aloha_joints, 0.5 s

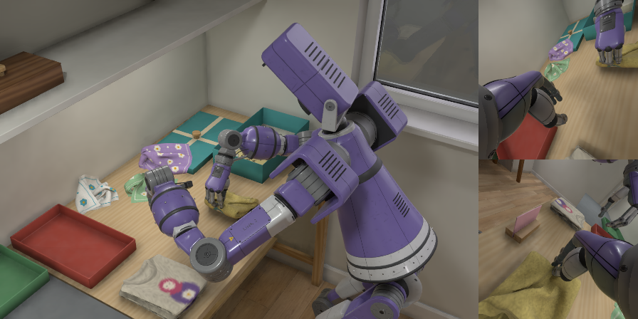R joints 69 20 -48 92 71 -80 -45, 463 22 64, 0 0 -100, -9 100 0, 0, tips 14 37 124, 21 50 126, 3 49 125, -13 47 122. L joints 64 54 -30 104 71 -72 -10, 528 241 153, 0 0 -100, -76 65 0, 30, tips 15 -24 124, 21 -69 125, 4 -70 125, -13 -70 121. Torso joints 424. Base. Camera -424 1304 1281, 44 -70 -55, -85 -53 0
[1.122, 0.943, -0.519, 1.816, 1.244, -1.256, -0.177, 0.32, 0.015, -0.024, 0.124, 0.021, -0.069, 0.125, 0.004, -0.070, 0.125, -0.013, -0.070, 0.121, 1.203, 0.342, -0.842, 1.601, 1.235, -1.404, -0.788, 0.00, 0.014, 0.037, 0.124, 0.021, 0.050, 0.126, 0.003, 0.049, 0.125, -0.013, 0.047, 0.122, 0.424, 0.000, 0.000, 0.000]

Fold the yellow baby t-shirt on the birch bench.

[1.121, 0.943, -0.519, 1.816, 1.244, -1.256, -0.177, 0.31, 0.015, -0.024, 0.124, 0.021, -0.069, 0.125, 0.004, -0.070, 0.125, -0.013, -0.070, 0.121, 1.231, 0.375, -0.796, 1.654, 1.293, -1.450, -0.763, 0.00, 0.019, 0.070, 0.108, 0.019, 0.029, 0.115, 0.005, 0.040, 0.120, -0.012, 0.047, 0.122, 0.424, 0.000, 0.000, 0.000]
